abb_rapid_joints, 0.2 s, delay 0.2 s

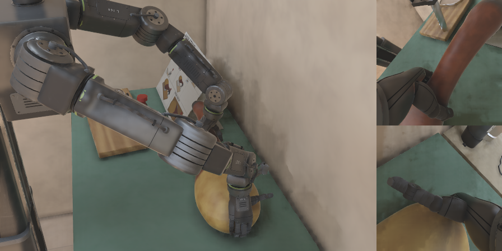R joints 61 25 -108 62 72 -58 142, 512 -172 45, 3 49 -87, -6 -87 -49, 62, tips 101 4 42, 18 78 105, 3 79 105, -11 79 102, -24 79 90. L joints 75 14 -122 58 103 -65 -151, 523 134 105, 38 -6 -92, 89 -25 38, 57, tips 13 -4 104, 18 -71 105, 4 -76 105, -10 -79 102, -23 -79 90. Torso joints 919. Base. Camera 144 -983 909, 22 82 -53, 96 -27 -1
T_ROB_R: MoveAbsJ [61.0,24.9,-107.6,62.0,71.8,-58.2,142.4], vmax, fine, tool0;
T_ROB_R: g_MoveTo 61.7;
T_ROB_R: Set_thumb [100.8,3.8,42.4];
T_ROB_R: Set_index [18.1,77.7,105.4];
T_ROB_R: Set_middle [3.3,78.5,105.1];
T_ROB_R: Set_ring [-10.7,78.9,101.8];
T_ROB_R: Set_little [-24.2,78.6,90.2];
T_ROB_L: MoveAbsJ [74.7,13.6,-122.5,58.2,102.6,-65.1,-150.9], vmax, fine, tool0;
T_ROB_L: g_MoveTo 56.5;
T_ROB_L: Set_thumb [13.2,-4.0,104.3];
T_ROB_L: Set_index [18.0,-70.5,105.2];
T_ROB_L: Set_middle [3.7,-75.7,105.3];
T_ROB_L: Set_ring [-10.3,-78.7,102.1];
T_ROB_L: Set_little [-23.2,-78.9,90.0];
Set_torso [918.8];
Set_base [0.0,0.0,0.0];

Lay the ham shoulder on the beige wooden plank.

T_ROB_R: MoveAbsJ [60.8,23.5,-107.3,61.7,71.4,-58.5,144.1], vmax, fine, tool0;
T_ROB_R: g_MoveTo 47.1;
T_ROB_R: Set_thumb [100.8,3.8,42.3];
T_ROB_R: Set_index [16.3,71.2,105.0];
T_ROB_R: Set_middle [3.2,68.7,104.6];
T_ROB_R: Set_ring [-9.6,68.6,102.2];
T_ROB_R: Set_little [-25.5,72.3,92.8];
T_ROB_L: MoveAbsJ [74.7,13.8,-122.4,58.3,102.6,-65.0,-151.0], vmax, fine, tool0;
T_ROB_L: g_MoveTo 36.1;
T_ROB_L: Set_thumb [15.1,-40.0,97.4];
T_ROB_L: Set_index [17.1,-53.5,103.2];
T_ROB_L: Set_middle [3.8,-65.4,104.3];
T_ROB_L: Set_ring [-10.3,-74.0,102.1];
T_ROB_L: Set_little [-23.1,-73.3,92.4];
Set_base [0.0,-0.1,0.0];
